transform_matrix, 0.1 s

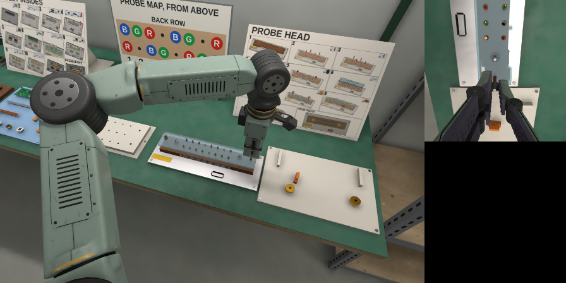R 695 -104 94, 0 0 -100, 100 0 0, 9. Base. Camera 280 -122 621, 60 20 -77, 30 -95 -1
matrix: -0.001 1.000 0.002 0.695 1.000 0.001 0.000 -0.104 0.000 0.002 -1.000 0.094; gripper: 0.009
base: 0.000 0.000 0.000

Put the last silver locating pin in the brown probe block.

matrix: -0.001 1.000 0.004 0.695 1.000 0.001 0.000 -0.104 0.000 0.004 -1.000 0.089; gripper: 0.000
